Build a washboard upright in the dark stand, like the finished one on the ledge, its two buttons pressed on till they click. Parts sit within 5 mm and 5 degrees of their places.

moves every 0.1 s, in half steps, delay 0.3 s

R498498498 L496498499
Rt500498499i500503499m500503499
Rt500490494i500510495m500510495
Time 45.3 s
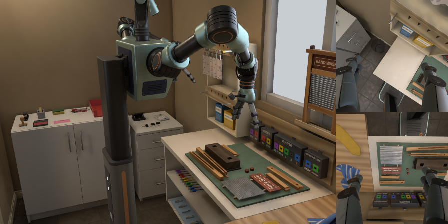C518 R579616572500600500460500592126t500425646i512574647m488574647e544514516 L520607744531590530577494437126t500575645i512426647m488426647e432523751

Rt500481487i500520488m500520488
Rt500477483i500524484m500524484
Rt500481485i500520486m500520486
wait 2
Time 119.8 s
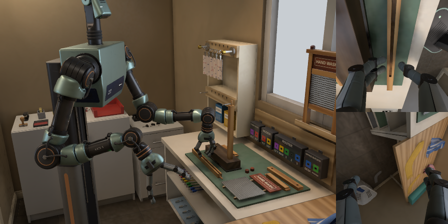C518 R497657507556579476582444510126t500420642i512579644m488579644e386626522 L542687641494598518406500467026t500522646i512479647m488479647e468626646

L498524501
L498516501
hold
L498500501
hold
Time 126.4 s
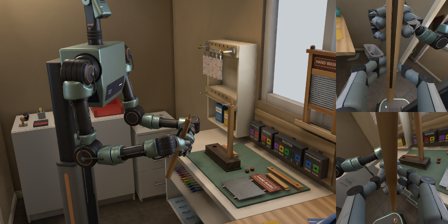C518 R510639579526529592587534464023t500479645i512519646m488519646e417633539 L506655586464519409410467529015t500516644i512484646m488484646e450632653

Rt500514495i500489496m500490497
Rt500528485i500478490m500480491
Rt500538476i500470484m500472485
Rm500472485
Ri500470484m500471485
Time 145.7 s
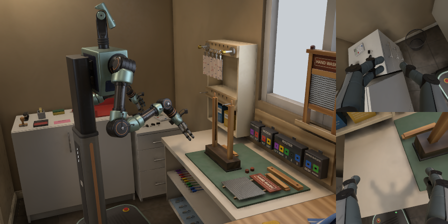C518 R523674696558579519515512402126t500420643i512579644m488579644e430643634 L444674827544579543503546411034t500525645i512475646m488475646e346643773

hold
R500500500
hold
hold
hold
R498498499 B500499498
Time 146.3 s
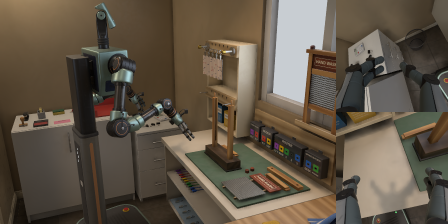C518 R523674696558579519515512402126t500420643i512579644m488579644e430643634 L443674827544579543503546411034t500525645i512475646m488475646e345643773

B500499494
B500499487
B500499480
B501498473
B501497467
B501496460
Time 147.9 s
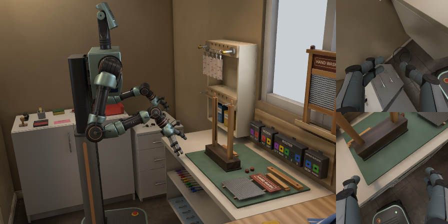C518 R509674638561579493472512405126t500420643i512579644m488579644e399643621 L492674790558579520465546418034t500525645i512475646m488475646e380643783

B501493415
B501492414
B501492412
B502493413
B502493411
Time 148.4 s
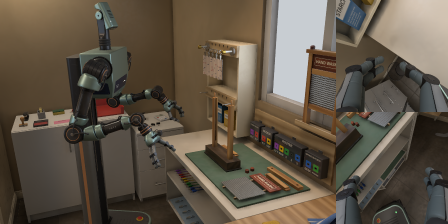C518 R485674603556579474445512418126t500420643i512579644m488579644e374643621 L515674753561579502442546433034t500525645i512475646m488475646e406643780

B501493412
B501492414
B501493418
B501493420
B501494424
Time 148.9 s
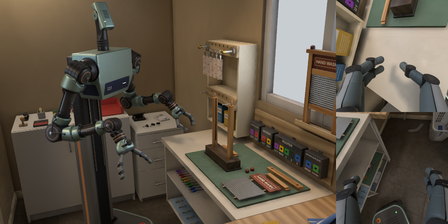C518 R450674577545579458422512439126t500420643i512579644m488579644e351643628 L526674709559579482424546454034t500525645i512475646m488475646e431643769

B501494428
B501494432
B501494435
B501495440
B501496445
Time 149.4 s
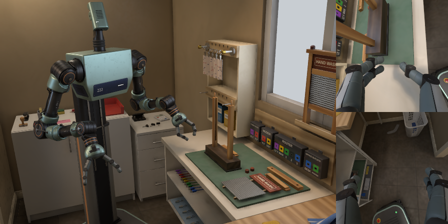C518 R414674563532579448408512463126t500420643i512579644m488579644e333643640 L523674671552579467414546477034t500525645i512475646m488475646e448643754

B501496451
B501496458
B501497464
B500498472
B500498478
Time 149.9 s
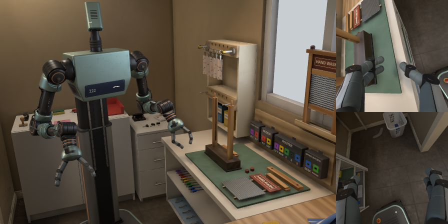C518 R388674560521579442403512481126t500420643i512579644m488579644e322643651 L515674645544579458412546494034t500525645i512475646m488475646e458643741

B500498485
B500499492
hold
hold
hold
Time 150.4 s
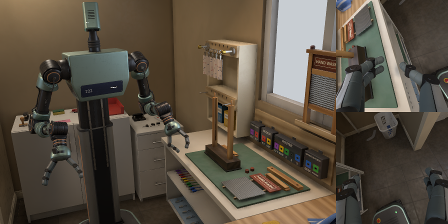C518 R378674560517579441401512488126t500420643i512579644m488579644e319643656 L511674636541579455411546500034t500525645i512475646m488475646e460643735

E509495
E531480
E560462
E578451
E576452
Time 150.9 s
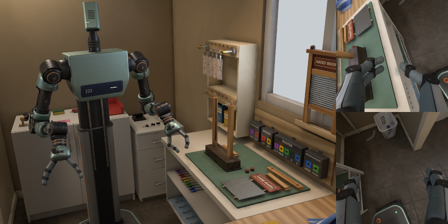C518 R378674561517579441401512488126t500420643i512579644m488579644e319643656 L511674636541579455411546500034t500525645i512475646m488475646e460643736

E554467
hold
hold
hold
hold
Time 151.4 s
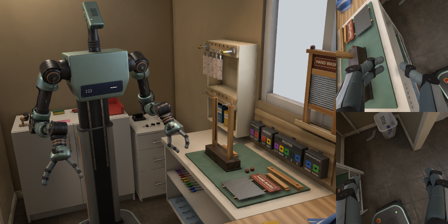C518 R378674560517579441401512488126t500420643i512579644m488579644e319643656 L511674636541579455411546500034t500525645i512475646m488475646e460643736

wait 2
L503492485494500501500
L510482465486502502500
L523466433473504503500
L536454411466506503500
L549440395462506505500
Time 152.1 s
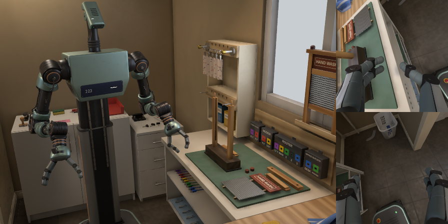C518 R378674561517579441401512488126t500420643i512579644m488579644e319643656 L512673634541578452411546499034t500525645i512475646m488475646e462643734

L558434397464504506500
L569428406468500507500
L577424415473500508500
L586420426478498507500
L594418436483496507500
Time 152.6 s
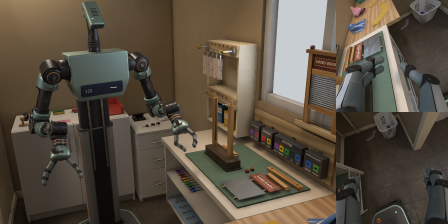C518 R378674560517579441401512488126t500420643i512579644m488579644e319643656 L523659609536562430409540489034t500525645i512475646m488475646e479644720

L597412449487494508500
L601410461491492509500
L602408474493490510500
L601410488495488511500
L604406502498488513500
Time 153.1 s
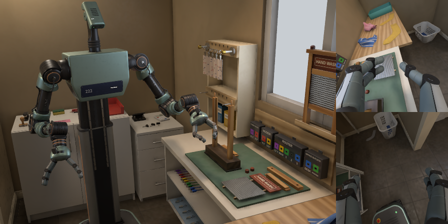C518 R378674560517579441401512488126t500420643i512579644m488579644e319643656 L547638591534553422407531481034t500525645i512475646m488475646e501634703

L602408518502488514500
L602406535503486517500
L598414552505486521500
L592428575509486526500
L584448593512486528500
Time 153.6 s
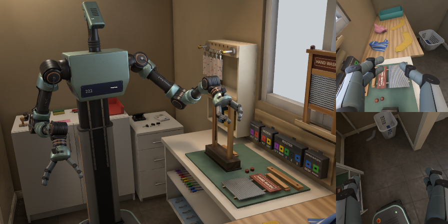C518 R378674560517579441401512488126t500420643i512579644m488579644e319643656 L575614591535556425406519471034t500525645i512475646m488475646e518616694

L566482611518488530500
L548516619523490533500
L529554616527492531500
L511578603529494525500
L497596591531498519500
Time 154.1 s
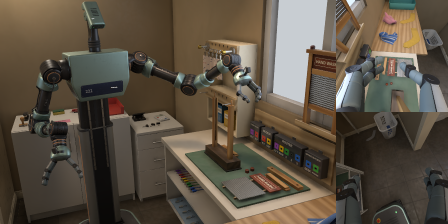C518 R378674560517579441401512488126t500420643i512579644m488579644e319643656 L596603614527572436408500461034t500525645i512475646m488475646e528598697

L489604585530500516500
L481610579530500514500
L476608576529500511500
L471608575530502509500
L467610577531504507500
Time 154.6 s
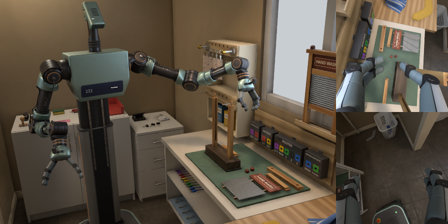C518 R378674560517579441401512488126t500420643i512579644m488579644e319643656 L598627639512590458410492456034t500525645i512475646m488475646e528600708

L463608577530506506500
L460606577527506507500
L457600578525508506500
L455592574525508506500
L463576559519506504500
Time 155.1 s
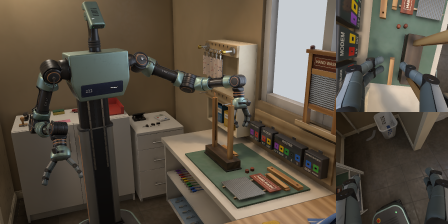C518 R378674561517579441401512488126t500420643i512579644m488579644e319643656 L590656660504598483410496458034t500525645i512475646m488475646e524606719

L474560540513504502500
L485540521
L493526507
L497514500
L498506499500500500500
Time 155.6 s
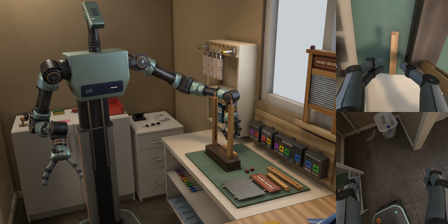C518 R378674561517579441401512488126t500420643i512579644m488579644e319643656 L582677675500600500407500462034t500525645i512475646m488475646e519611725

L497500500
hold
hold
hold
hold
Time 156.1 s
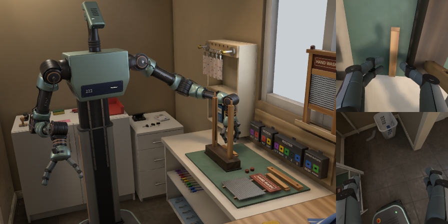C518 R378674561517579441401512488126t500420643i512579644m488579644e319643656 L581681676500600500407500462034t500525645i512475646m488475646e519612724

hold
L498496499
hold
L496496499
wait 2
L499506502
L499516502
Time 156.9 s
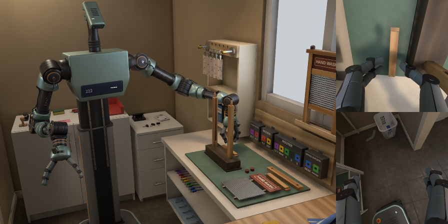C518 R378674561517579441401512488126t500420643i512579644m488579644e319643656 L581680675500600500407500462034t500525645i512475646m488475646e519612724

L499528502500502500500
L499536502
L497538500
L497534500
L497528500
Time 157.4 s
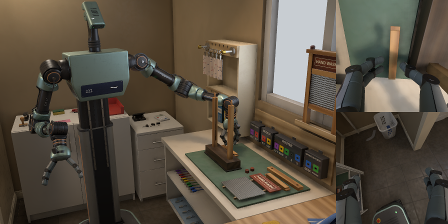C518 R378674561517579441401512488126t500420643i512579644m488579644e319643656 L581686676500600500407500463034t500525645i512475646m488475646e517615721

L499520502
L505510503
L511502505
L514496508
L514496508
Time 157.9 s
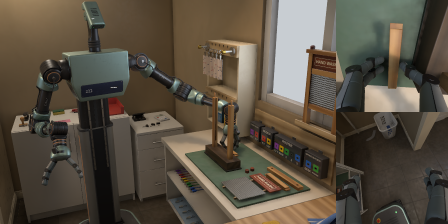C518 R378674561517579441401512488126t500420643i512579644m488579644e319643656 L582694676500600500407500463034t500526645i512475646m488475646e516618717

L510496507t500500501
L500500503
L496502499
L492502497
L491502499
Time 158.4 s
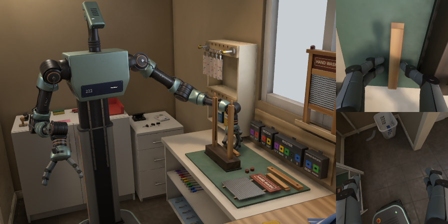C518 R378674561517579441401512488126t500420643i512579644m488579644e319643656 L585694677500600500407500463034t500526646i512475646m488475646e517617715

L493502500
hold
hold
hold
Lt500494499i500505500m500505500
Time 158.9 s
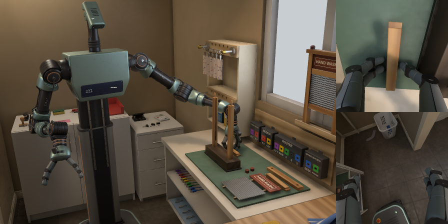C518 R378674561517579441401512488126t500420643i512579644m488579644e319643656 L584695676500600500407500463034t500526646i512475646m488475646e517618715

hold
Lt500494499
Lt500495500i500505500m500505500
Lt500496500i500505500m500505500
Lt500501500
Lt500495498i500503499m500503499
Lt500485494i500510496m500510496
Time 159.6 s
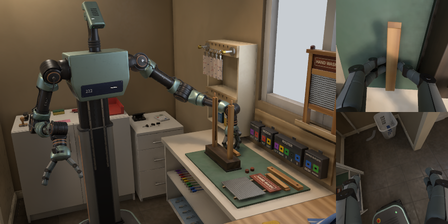C518 R378674561517579441401512488126t500420643i512579644m488579644e319643656 L584695676500600500407500463022t500519646i512481647m488481647e517618715

Lt500475488i500516493m500516493
Lt500474487i500519492m500519492
L497492500i500519492m500519492
L497482500
L497466500t500476488
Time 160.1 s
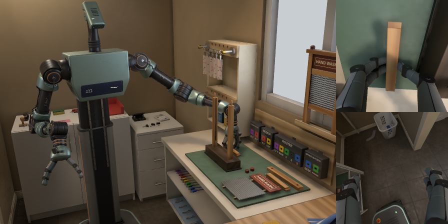C518 R378674561517579441401512488126t500420643i512579644m488579644e319643656 L584695676500600500407500463018t500517644i512482646m488482646e517618715

L499448502m500520492
L503428500500500497500
L511408498502500494500
L517390497504500488500
L522372493505500482500
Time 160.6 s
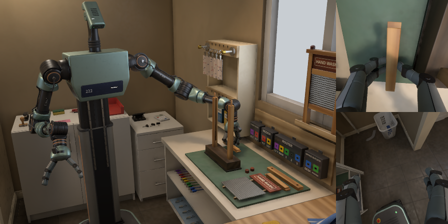C518 R378674561517579441401512488126t500420643i512579644m488579644e319643656 L584685676501600500407501463018t500517644i512482646m488482646e518614720

L520366489506504477500
L515358486510506473500
L507360483515510464500
L503356475518514454500
L503370468518516447500
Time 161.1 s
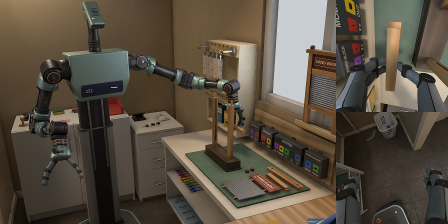C518 R378674561517579441401512488126t500420643i512579644m488579644e319643656 L590653674518598505408518466018t500517644i512482646m488482646e524600728

L508380461518518439500
L508396454516516433500
L507408449512512430500
L500422451510506434500
L488436455509498438500
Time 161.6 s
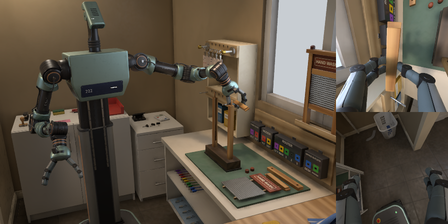C518 R378674561517579441401512488126t500420643i512579644m488579644e319643656 L593620665564576514426565484018t500517644i512482646m488482646e525596728

L476448458510494444500
L457460464510490451500
L438472471512486455500
L425480474514482459500
L412490475515482464500
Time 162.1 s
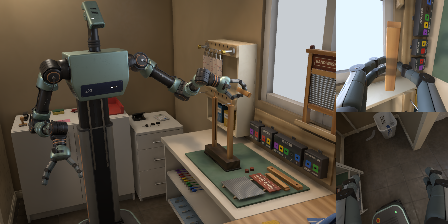C518 R378674560517579441401512488126t500420643i512579644m488579644e319643656 L590603654593532519469595491018t500517644i512482646m488482646e515621710

L397500476516484467500
L408512481513488475500
L434518490507494483500
L466518496504498491500
L489516502
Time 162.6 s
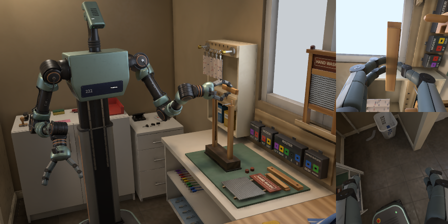C518 R378674560517579441401512488126t500420643i512579644m488579644e319643656 L568600648594501534499600500018t500517644i512482646m488482646e486642690

L500510503
L502506501
hold
L497500500
hold
